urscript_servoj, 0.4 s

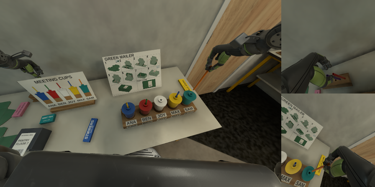R joints 86 72 -63 116 80 -79 31, 464 -299 352, 2 1 -100, 98 21 2, 0, tips 16 38 124, 24 50 125, 6 54 125, -10 42 59, -21 40 54. L joints 79 75 -79 56 79 -53 14, 511 675 219, 1 0 -100, -87 -50 -1, 24, tips 15 -27 124, 24 -66 126, 6 -66 125, -10 -40 66, -21 -39 59. Torso joints 475. Base. Head 3 54. Camera 96 5 634, 59 3 -81, 5 -100 0
servoj([1.5046, 1.2619, -1.0947, 2.0240, 1.3882, -1.3773, 0.5487]) # right
rq_move(255) # right
set_thumb([0.016, 0.038, 0.124]) # right
set_index([0.024, 0.050, 0.125]) # right
set_middle([0.006, 0.054, 0.125]) # right
set_ring([-0.010, 0.042, 0.059]) # right
set_little([-0.021, 0.040, 0.054]) # right
servoj([1.3872, 1.3119, -1.3733, 0.9859, 1.3764, -0.9192, 0.2383]) # left
rq_move(190) # left
set_thumb([0.015, -0.027, 0.124]) # left
set_index([0.024, -0.066, 0.126]) # left
set_middle([0.006, -0.066, 0.125]) # left
set_ring([-0.010, -0.040, 0.066]) # left
set_little([-0.021, -0.039, 0.059]) # left
set_torso([0.475])
set_base([0.000, 0.000, 0.0000])
set_head([0.0510, 0.9408])

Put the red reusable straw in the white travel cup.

servoj([1.4874, 1.2715, -1.0994, 2.0415, 1.3762, -1.3603, 0.5588]) # right
set_thumb([0.015, 0.043, 0.123]) # right
set_index([0.024, 0.049, 0.125]) # right
set_middle([0.006, 0.051, 0.123]) # right
set_ring([-0.010, 0.041, 0.060]) # right
servoj([1.3882, 1.3112, -1.3726, 0.9852, 1.3758, -0.9213, 0.2377]) # left
rq_move(191) # left
set_ring([-0.010, -0.041, 0.066]) # left
set_little([-0.022, -0.039, 0.059]) # left
set_base([0.000, 0.000, -0.0003])
